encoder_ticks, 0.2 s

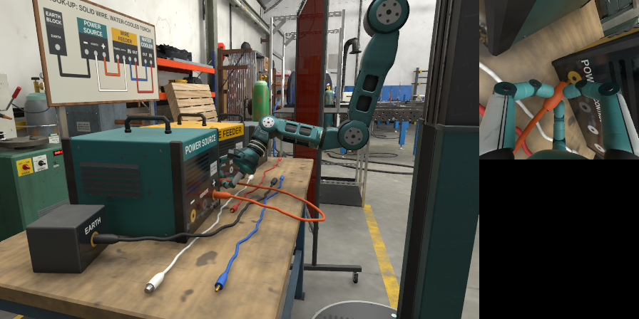R joints 0 5 96 34 -78 46, 559 56 48, 74 -2 -67, 31 -87 38, 19, tips 0 -18 136, 13 8 136, -16 9 136. Torso joints 714. Base. Camera 233 1003 344, 26 -94 -22, -96 -27 -1
2048,2107,3143,2432,1165,2576,19,0,-18,136,13,8,136,-16,9,136,714,0,0,2048

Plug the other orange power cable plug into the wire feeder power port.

2048,2106,3144,2431,1164,2577,4,0,-12,132,13,8,136,-7,1,127,714,0,0,2048
